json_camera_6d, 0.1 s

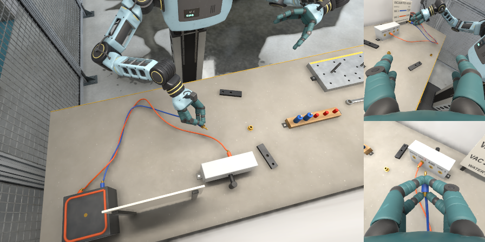R 63 -1 716, 57 73 37, -66 68 -32, 0, tips 19 -4 131, 19 5 132, -19 11 130, -19 -8 130. L 427 -359 772, -81 57 13, -57 -82 6, 112, tips 19 66 131, 19 -66 131, -19 -66 131, -19 66 131. Base. Camera 828, -3 -45 -89
{"right": {"position": [0.063, -0.001, 0.716], "rotation": [0.489, 0.063, -0.870, -0.662, 0.677, -0.323], "gripper": 0.000, "thumb": [0.019, -0.004, 0.131], "index": [0.019, 0.005, 0.132], "middle": [-0.019, 0.011, 0.130], "ring": [-0.019, -0.008, 0.130]}, "left": {"position": [0.427, -0.359, 0.772], "rotation": [-0.140, 0.029, -0.990, -0.571, -0.819, 0.057], "gripper": 0.112, "thumb": [0.019, 0.066, 0.131], "index": [0.019, -0.066, 0.131], "middle": [-0.019, -0.066, 0.131], "ring": [-0.019, 0.066, 0.131]}, "base": [0.000, 0.000, 0.000]}

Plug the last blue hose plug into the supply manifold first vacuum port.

{"right": {"position": [0.072, 0.025, 0.739], "rotation": [0.391, 0.131, -0.911, -0.792, 0.552, -0.261], "gripper": 0.000, "thumb": [0.019, 0.020, 0.116], "index": [0.019, -0.031, 0.104], "middle": [-0.019, -0.022, 0.108], "ring": [-0.019, 0.023, 0.108]}, "left": {"position": [0.427, -0.359, 0.772], "rotation": [-0.141, 0.029, -0.990, -0.571, -0.819, 0.057], "gripper": 0.112, "thumb": [0.019, 0.066, 0.131], "index": [0.019, -0.066, 0.131], "middle": [-0.019, -0.066, 0.131], "ring": [-0.019, 0.066, 0.131]}, "base": [0.000, 0.000, 0.000]}
